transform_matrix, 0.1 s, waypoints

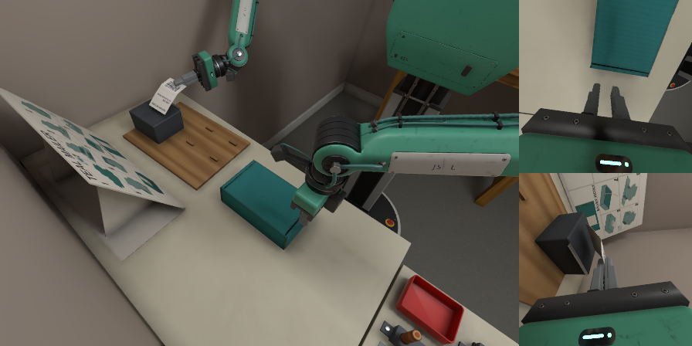R 519 -605 151, 93 -32 -18, 19 0 98, 0. L 647 -39 141, 0 -1 -100, -100 3 0, 19. Base. Camera 956 38 626, -53 -36 -77, -63 78 6
right matrix: 0.315 0.190 0.930 0.519 0.947 -0.003 -0.320 -0.605 -0.058 0.982 -0.181 0.151; gripper: 0.000
left matrix: -0.028 -1.000 0.001 0.647 -1.000 0.028 -0.007 -0.039 0.007 -0.001 -1.000 0.141; gripper: 0.019
base: 0.000 0.000 0.000

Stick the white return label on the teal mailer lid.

right matrix: 0.314 0.189 0.931 0.520 0.948 -0.003 -0.319 -0.573 -0.057 0.982 -0.180 0.159
left matrix: -0.025 -1.000 0.001 0.647 -1.000 0.025 -0.013 -0.040 0.013 -0.002 -1.000 0.141
